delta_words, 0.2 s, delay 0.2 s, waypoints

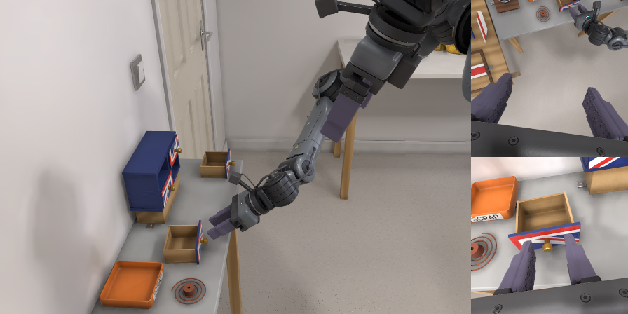R -91 747 871, -83 56 2, 3 0 100, 40. L 145 274 554, -28 93 25, 54 -7 84, 94. Base. Camera 819, -3 52 85, 100 5 0

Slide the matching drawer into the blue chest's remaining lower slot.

R left 10 down 42 near 7 tipaway 0 L right 0 B500500500
